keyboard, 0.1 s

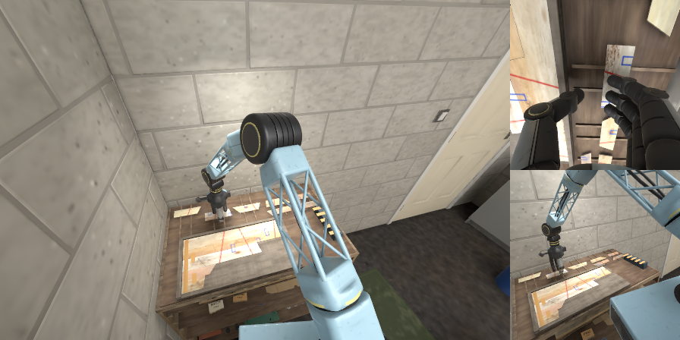R -186 811 661, 0 100 0, -25 0 97, 37, tips 0 -31 176, 30 30 178, 0 29 178, -30 30 178. Base. Camera 886, 0 61 79, 100 0 0

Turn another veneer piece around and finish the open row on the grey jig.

> a6 f3 w10
